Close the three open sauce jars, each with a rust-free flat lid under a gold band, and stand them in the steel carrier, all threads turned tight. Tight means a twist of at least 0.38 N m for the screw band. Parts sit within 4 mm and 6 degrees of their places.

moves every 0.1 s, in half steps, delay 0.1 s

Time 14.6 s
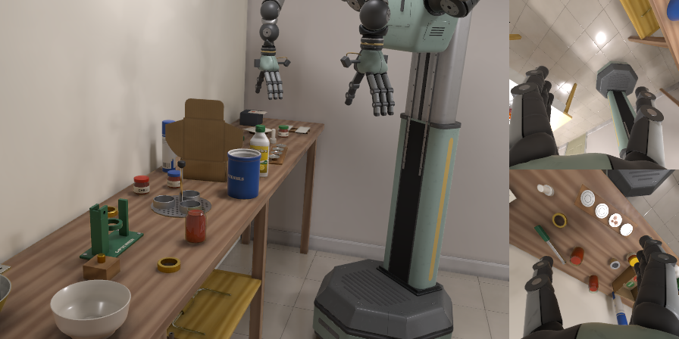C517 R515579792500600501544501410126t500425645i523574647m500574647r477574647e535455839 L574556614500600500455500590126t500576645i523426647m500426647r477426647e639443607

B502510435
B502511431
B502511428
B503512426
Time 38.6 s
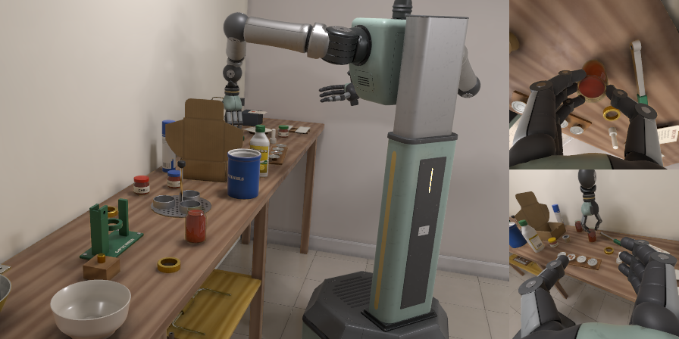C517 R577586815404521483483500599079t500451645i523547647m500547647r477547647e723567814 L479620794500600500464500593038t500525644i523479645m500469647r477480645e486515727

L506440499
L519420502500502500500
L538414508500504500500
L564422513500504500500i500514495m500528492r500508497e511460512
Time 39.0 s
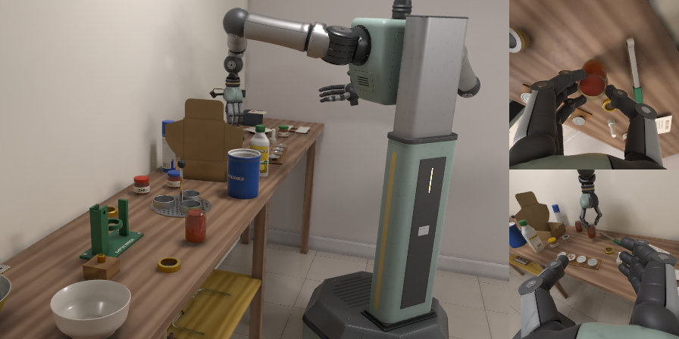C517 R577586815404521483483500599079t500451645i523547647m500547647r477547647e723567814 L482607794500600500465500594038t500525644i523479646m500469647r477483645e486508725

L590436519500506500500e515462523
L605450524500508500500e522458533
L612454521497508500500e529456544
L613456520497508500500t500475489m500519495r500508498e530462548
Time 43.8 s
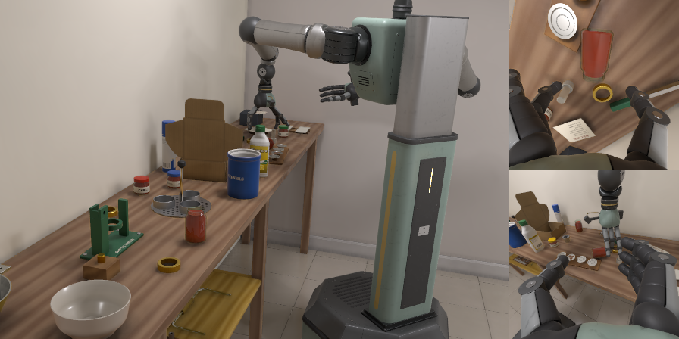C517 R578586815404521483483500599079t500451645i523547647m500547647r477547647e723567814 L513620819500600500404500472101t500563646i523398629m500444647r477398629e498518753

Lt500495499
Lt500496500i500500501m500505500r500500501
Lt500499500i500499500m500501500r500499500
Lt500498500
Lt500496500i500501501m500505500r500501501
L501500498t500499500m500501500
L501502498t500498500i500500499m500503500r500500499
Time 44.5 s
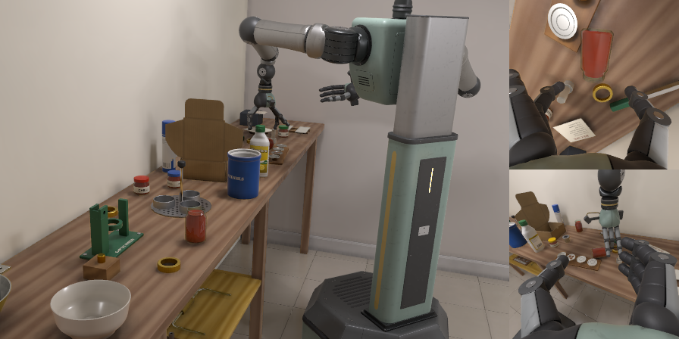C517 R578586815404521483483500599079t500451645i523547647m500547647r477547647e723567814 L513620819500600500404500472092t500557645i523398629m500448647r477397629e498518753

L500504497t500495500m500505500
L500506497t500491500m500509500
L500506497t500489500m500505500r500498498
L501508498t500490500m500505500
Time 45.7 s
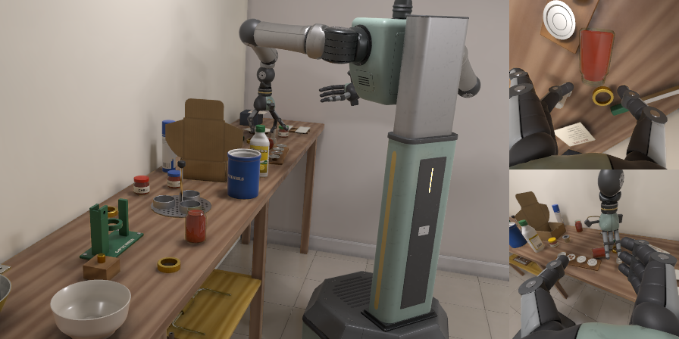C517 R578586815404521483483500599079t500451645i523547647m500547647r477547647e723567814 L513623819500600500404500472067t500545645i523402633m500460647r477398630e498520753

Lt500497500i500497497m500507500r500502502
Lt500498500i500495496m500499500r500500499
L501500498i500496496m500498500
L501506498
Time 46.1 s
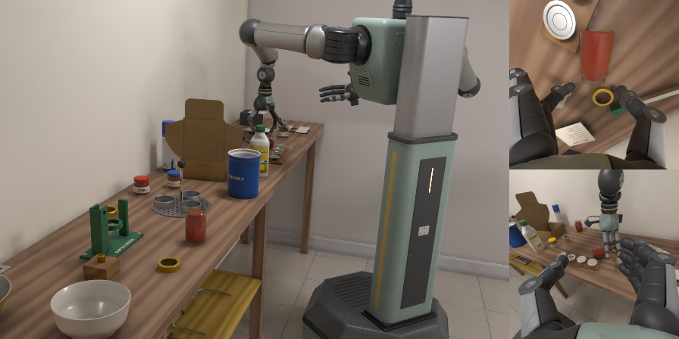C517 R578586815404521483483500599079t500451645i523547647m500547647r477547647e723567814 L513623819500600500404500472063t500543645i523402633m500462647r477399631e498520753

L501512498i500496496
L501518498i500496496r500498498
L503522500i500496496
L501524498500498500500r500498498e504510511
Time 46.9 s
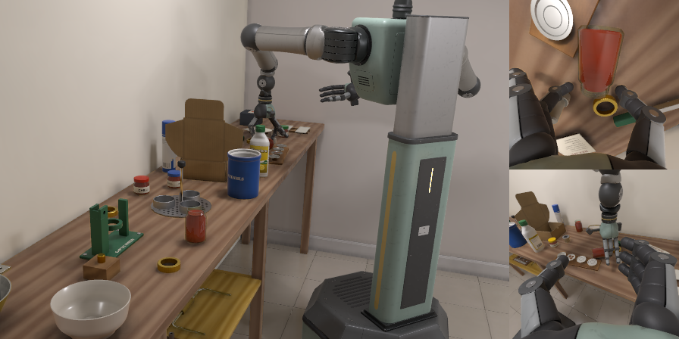C517 R578586815404521483483500599079t500451645i523547647m500547647r477547647e723567814 L513632819500600500404500471064t500542645i523400632m500460647r477404635e500524756

L501506498t500491500m500509500
L501502498t500489500m500511500
Lt500499500m500502500r500499499
Lt500495499i500502502m500507499r500502502
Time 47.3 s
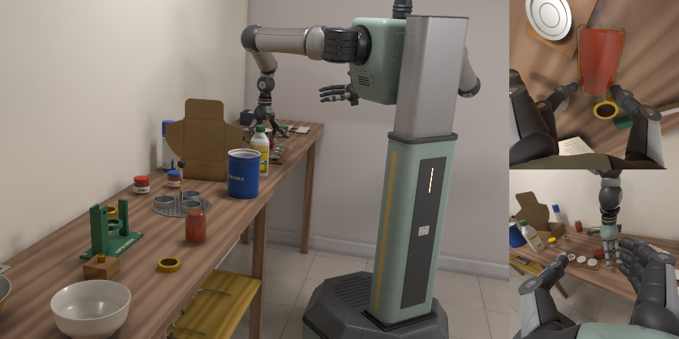C517 R578586815404521483483500599079t500451645i523547647m500547647r477547647e723567814 L513633819500600500404500471047t500534645i523398629m500469647r477398629e500526756

Lt500498500i500500499m500502500r500500499
Lt500495500m500504500
Lt500499500i500499499m500501500r500499499
Lt500496499i500499499m500507498r500499499
Li500501501r500501501
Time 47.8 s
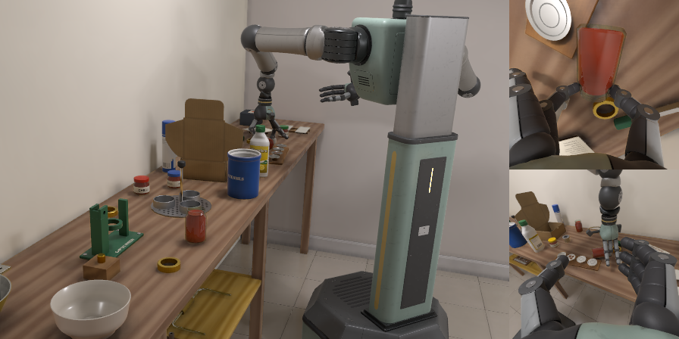C517 R578586815404521483483500599079t500451645i523547647m500547647r477547647e723567814 L513633819500600500404500471042t500532645i523401633m500472646r477401633e500526756

Lt500495499i500503503m500507499r500503503
Li500504503r500504503
hold
Li500503502r500503502
Li500504503r500504503
L501494496
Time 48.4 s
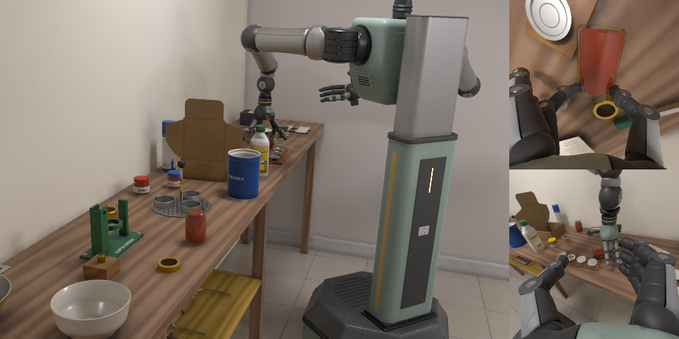C517 R578586815404521483483500599079t500451645i523547647m500547647r477547647e723567814 L513633819500600500404500471041t500532645i523406636m500473647r477406636e500526756

L498488493
L495480488
L490476484
L485474480
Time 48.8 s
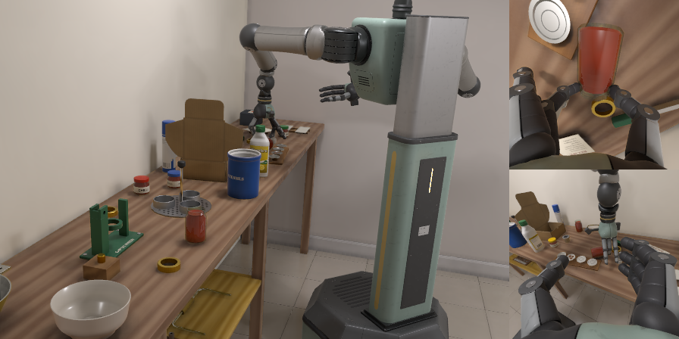C517 R578586815404521483483500599079t500451645i523547647m500547647r477547647e723567814 L512631818500600500404500471041t500532645i523409638m500472647r477409638e499524754

L481476479
L481478476
L479480475
L479480475
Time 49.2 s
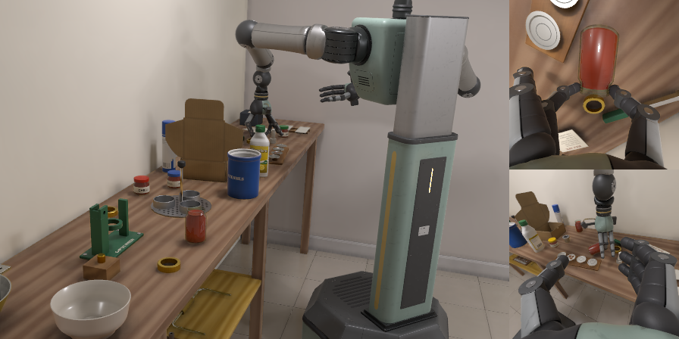C517 R578586815404521483483500599079t500451645i523547647m500547647r477547647e723567814 L508626813500600500404500471041t500532645i523409639m500472647r477409639e495521749

L479482475
L480484474
L480484471
L483484470
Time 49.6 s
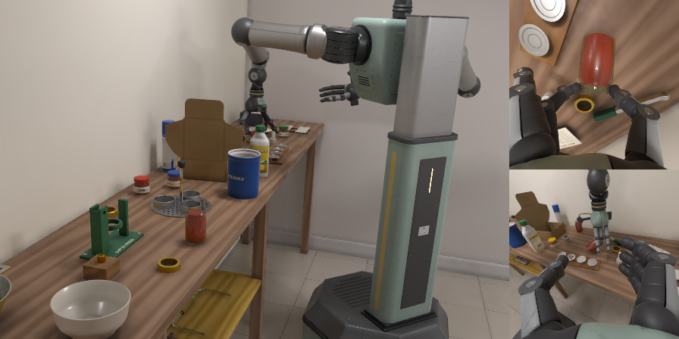C517 R578586815404521483483500599079t500451645i523547647m500547647r477547647e723567814 L503623808500600500404500471041t500532645i523409639m500472647r477409639e492519743

L487484469e489486476
L493486468
L498488467
L505490465
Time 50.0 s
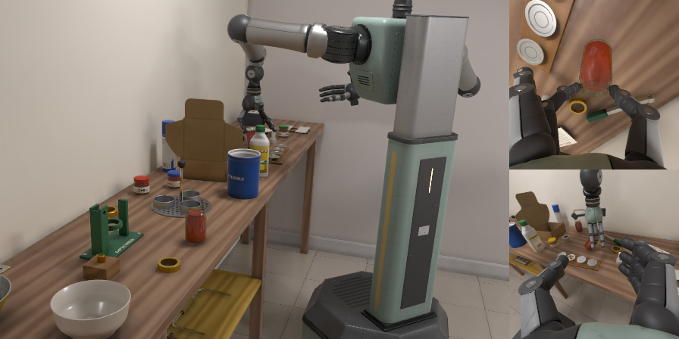C517 R578586815404521483483500599079t500451645i523547647m500547647r477547647e723567814 L501620801500600500404500471041t500532645i523409639m500472647r477409639e489517736

L509492464
L511496465
L511498465
L511500468
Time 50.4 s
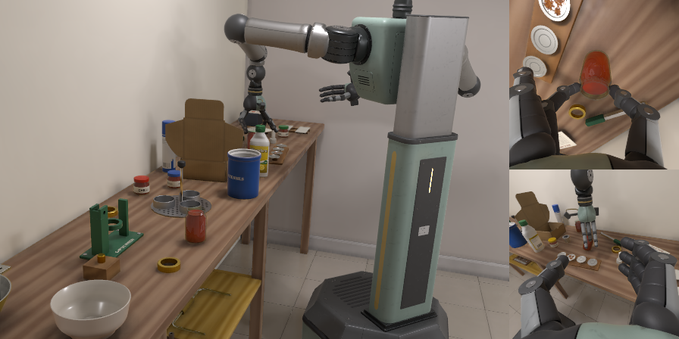C517 R578586815404521483483500599079t500451645i523547647m500547647r477547647e723567814 L502619794500600500404500471041t500532645i523409639m500472647r477409639e486516730

L509502474
L508502481
L504500488
hold
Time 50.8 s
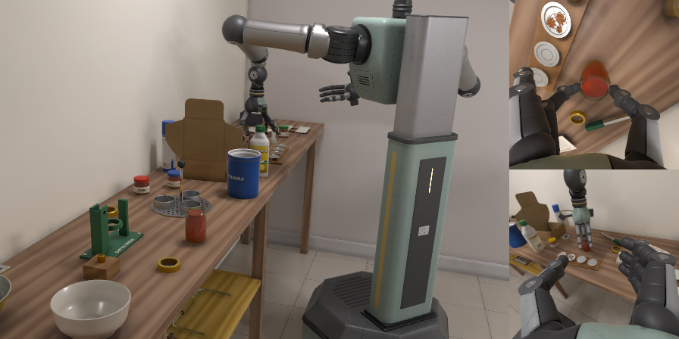C517 R578586815404521483483500599079t500451645i523547647m500547647r477547647e723567814 L504620789500600500404500471041t500532645i523409639m500473647r477409639e485517725

hold
L501498498
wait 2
Lt500496499
Lt500498500m500503500
Lt500501500m500499500
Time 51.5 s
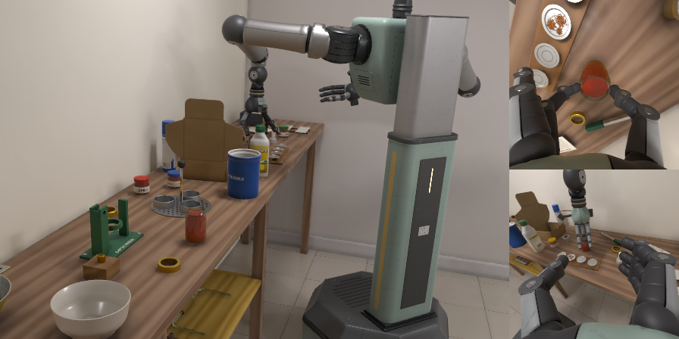C517 R578586815404521483483500599079t500451645i523547647m500547647r477547647e723567814 L504620789500600500404500471041t500532645i523409639m500473647r477409639e485517725

hold
Lt500501500m500499500
Lt500501500m500499500
Lt500502500m500498500
Lt500506500i500498499m500493500r500498499
Lt500509500i500493495m500490500r500493495
Li500493495m500491500r500493494
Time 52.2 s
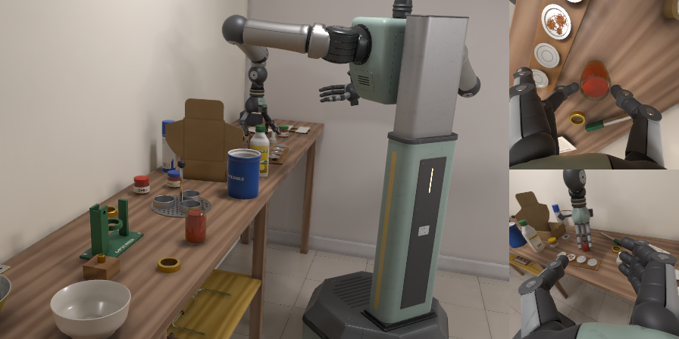C517 R578586815404521483483500599079t500451645i523547647m500547647r477547647e723567814 L504620789500600500404500471051t500536645i523407638m500468647r477407638e485517725

Lt500504500i500492494m500494500r500496496
Li500495496r500496497
Li500496496r500496497
L501494498
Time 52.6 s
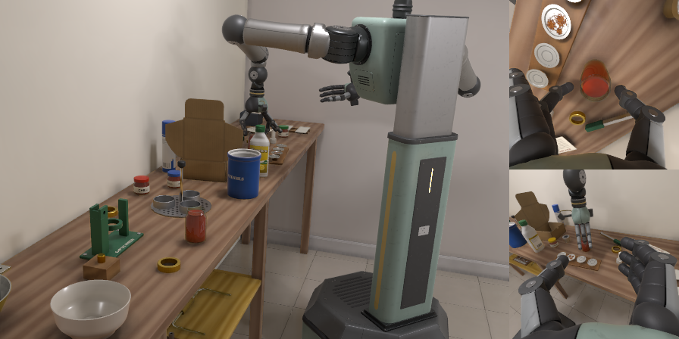C517 R578586815404521483483500599079t500451645i523547647m500547647r477547647e723567814 L504620789500600500404500471063t500541645i523400632m500460647r477404635e485517725

L501488498i500498498r500496497
L501476498r500496496
L501468498i500499499r500496496
L501470496
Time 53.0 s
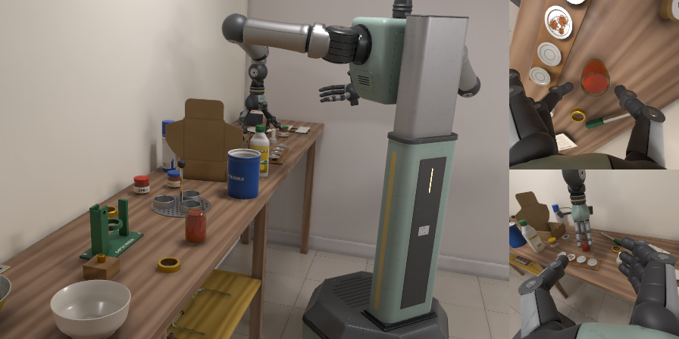C517 R578586815404521483483500599079t500451645i523547647m500547647r477547647e723567814 L504616789500600500404500471063t500541645i523398629m500460647r477401633e485516724

L501478498
L501486498e502490501
L501494498e502494504
Le502494504
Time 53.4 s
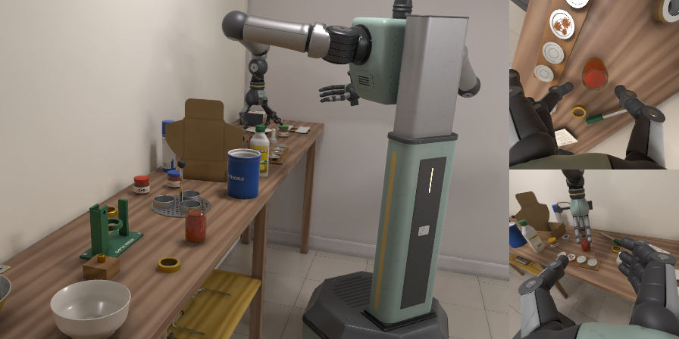C517 R578586815404521483483500599079t500451645i523547647m500547647r477547647e723567814 L504612788500600500404500471063t500541645i523398629m500460647r477401633e485513723

hold
hold
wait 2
Lt500503501i500502502m500497501r500498499
Lt500513503i500510508m500487502r500505504
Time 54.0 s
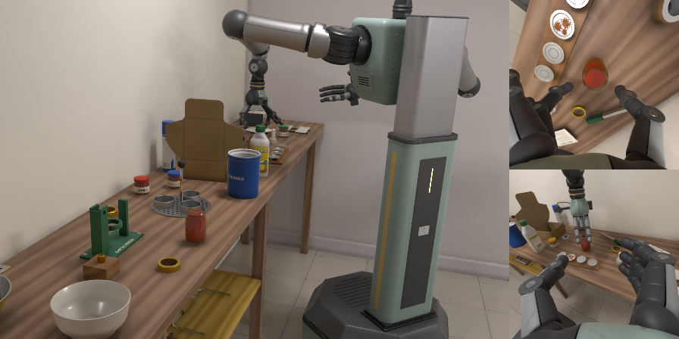C517 R578586815404521483483500599079t500451645i523547647m500547647r477547647e723567814 L504612788500600500404500471064t500542645i523398629m500460647r477401633e485513723

Lt500524502i500520514m500478502r500512509
Lt500528500i500524515m500476500r500522513
Lt500520498i500519510m500479497r500520510
Lm500486497r500514506
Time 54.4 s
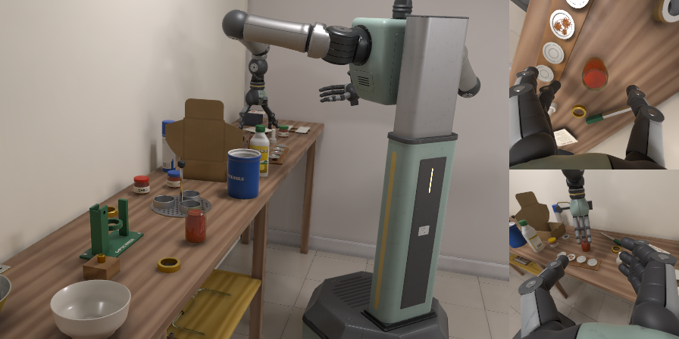C517 R578586815404521483483500599079t500451645i523547647m500547647r477547647e723567814 L504612788500600500404500471112t500566648i523418643m500436649r477417643e485513723

Lt500507498i500505502
hold
Lt500502498i500502500m500501500r500501500
Lt500496499i500505500m500505500r500505500
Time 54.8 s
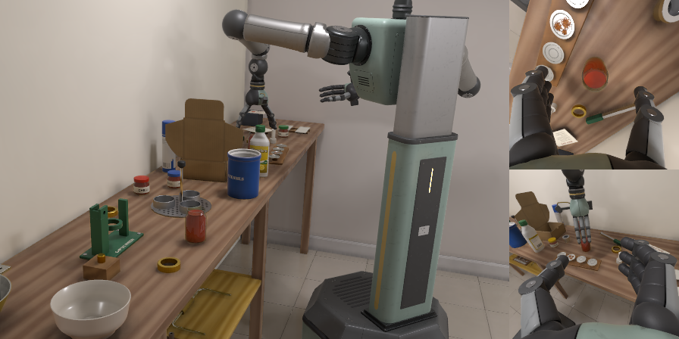C517 R578586815404521483483500599079t500451645i523547647m500547647r477547647e723567814 L504612788500600500404500471126t500574645i523426646m500426646r477426647e485513723

Lt500493499i500508500m500508500r500508500
Lt500491500i500509500m500510500r500509500
Lt500490500i500510500m500510500r500510500
L501498498500498500500t500491500i500510500m500511500r500510500
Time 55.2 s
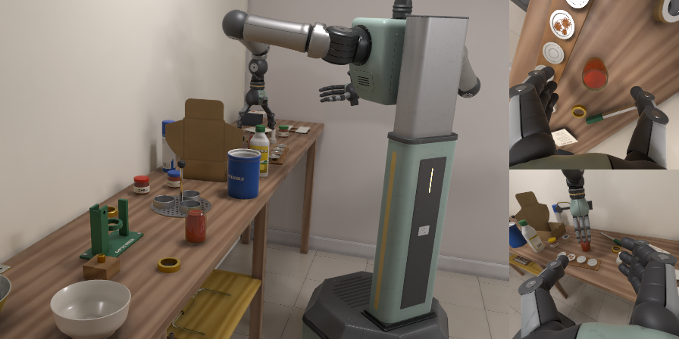C517 R578586815404521483483500599079t500451645i523547647m500547647r477547647e723567814 L504612788500600500404500471108t500564645i523437647m500438647r477437647e485513723

Lt500493500i500511500m500511500r500511500
Lt500494500i500511500m500511500r500511500
L498498499500498500500t500494500i500511500m500511500r500511500
Lt500493500i500511500m500511500r500511500
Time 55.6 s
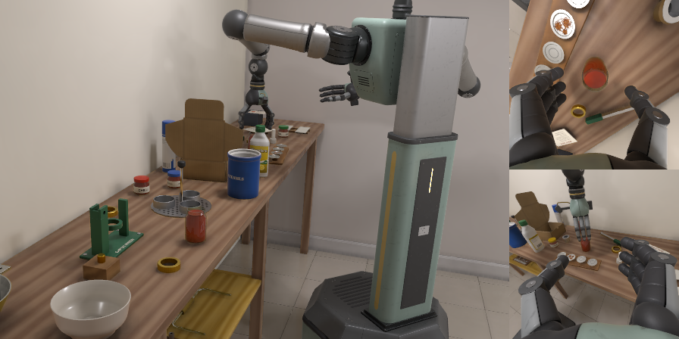C517 R578586815404521483483500599079t500451645i523547647m500547647r477547647e723567814 L504612788500600500405500469088t500557645i523450647m500451647r477450647e485513723

L501498498t500492500i500511500m500510500r500511500
L501498498502498501500t500491500i500505500m500505500r500505500
L501498498t500491500i500505500m500504500r500505500
L501498498500498500500t500490500m500502500
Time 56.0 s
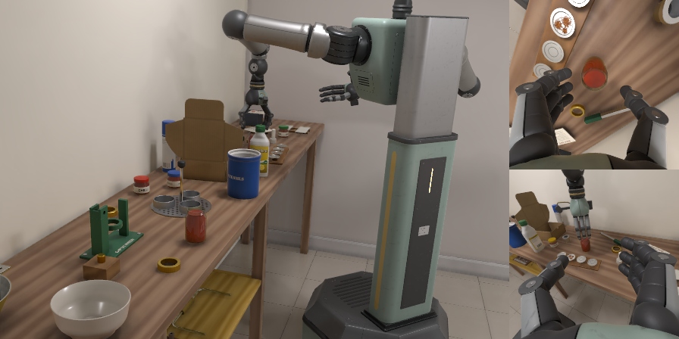C517 R578586815404521483483500599079t500451645i523547647m500547647r477547647e723567814 L504612788500600500405500468072t500549646i523459647m500460647r477459647e485513723

Lt500498500i500503500m500503500
L501498498500498500500t500502500i500501500m500501500r500501500
Lt500500499
Lt500496500
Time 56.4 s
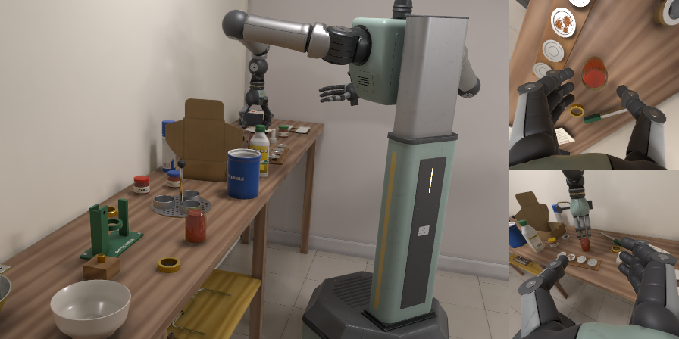C517 R578586815404521483483500599079t500451645i523547647m500547647r477547647e723567814 L504612788500600500406500467066t500546646i523462647m500462647r477461647e485513723

L500498497500498500500
Lt500497500i500502500m500501500r500502500
Lt500487498i500507499m500507499r500507499
L501498498500498500500t500499500i500499500m500499500r500500499
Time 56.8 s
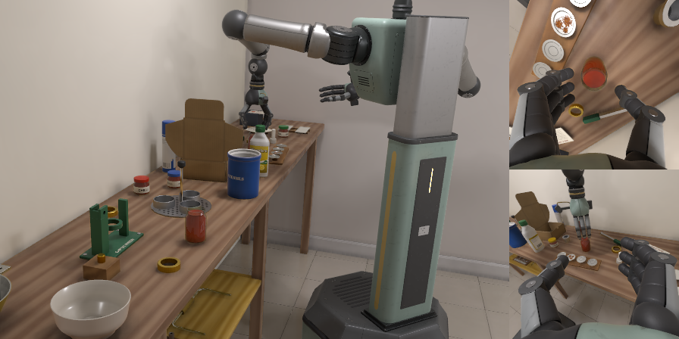C517 R578586815404521483483500599079t500451645i523547647m500547647r477547647e723567814 L504612788500600500406500466062t500542645i523462647m500462647r477462647e485513723

Lt500501500i500498500m500498500r500498500
Lt500504500
hold
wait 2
L501504498
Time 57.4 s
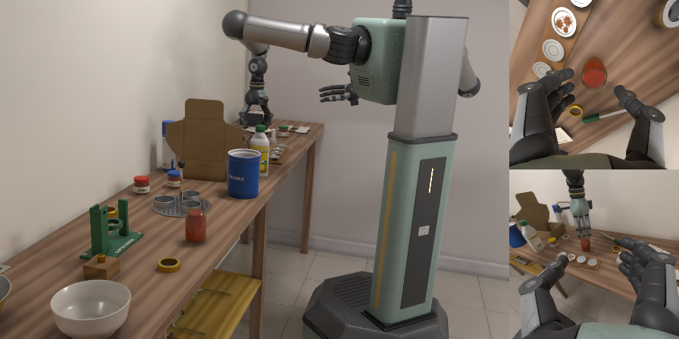C517 R578586815404521483483500599079t500451645i523547647m500547647r477547647e723567814 L504612788500600500406500465061t500540645i523462647m500462646r477462647e485513723

L501510498
L501518498
L503524500
L501524498
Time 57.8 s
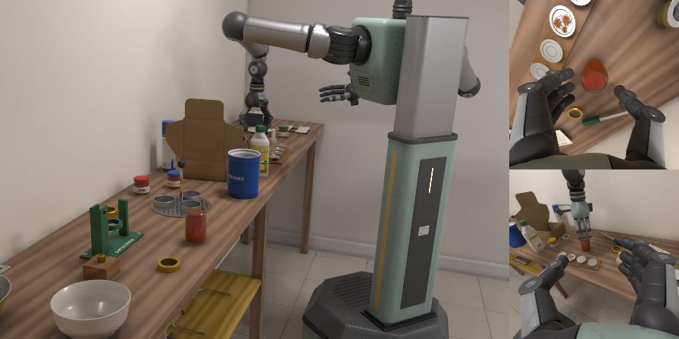C517 R578586815404521483483500599079t500451645i523547647m500547647r477547647e723567814 L504615788500600500406500465061t500540645i523462647m500462646r477462647e485514724

L501520498
L501514498
L501508498
hold
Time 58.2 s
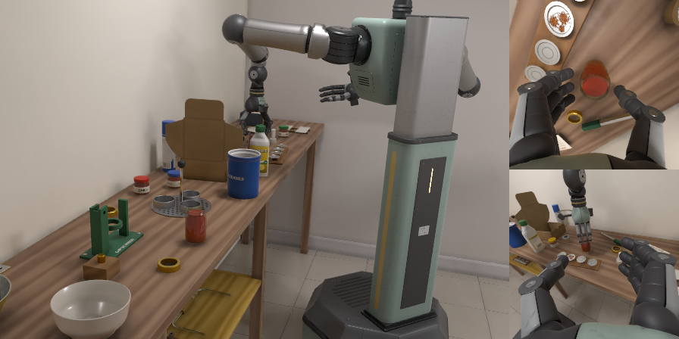C517 R578586815404521483483500599079t500451645i523547647m500547647r477547647e723567814 L504620789500600500406500465061t500540645i523462647m500462646r477462647e485517725

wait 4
Lt500496500i500503500m500503500r500504500
Lt500493500i500507500m500507500r500507500
Lt500490500i500510500m500510500r500510500
Lt500488500i500512500m500512500r500511500
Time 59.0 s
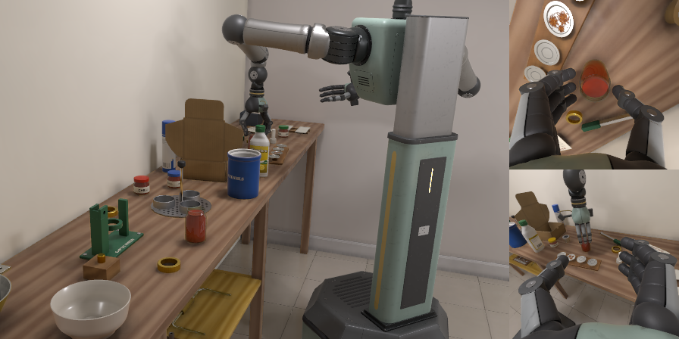C517 R578586815404521483483500599079t500451645i523547647m500547647r477547647e723567814 L504620789500600500406500465053t500537645i523466647m500466647r477466647e485517725

Lt500488500i500512500m500512500r500512500
Lt500499500i500508500m500508500r500508500
Lt500490497i500502499m500506498r500503499
Lt500478492i500506497m500512496r500506497
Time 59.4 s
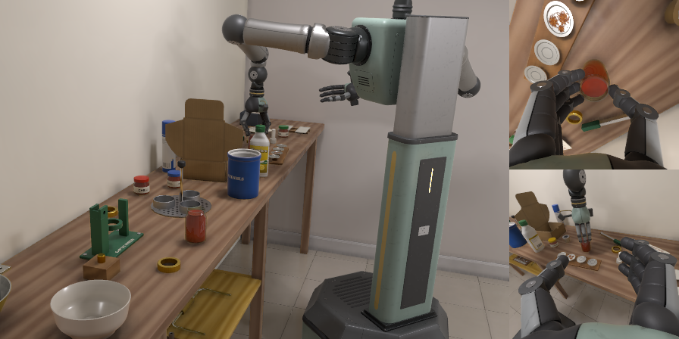C517 R578586815404521483483500599079t500451645i523547647m500547647r477547647e723567814 L504619789500600500406500465042t500531645i523478647m500472648r477478647e485517725

Lt500468486i500510495m500517494r500511495
Lt500472488m500520494
Lt500472488i500512496m500526492r500512496
L501494498t500473489i500513496m500527492
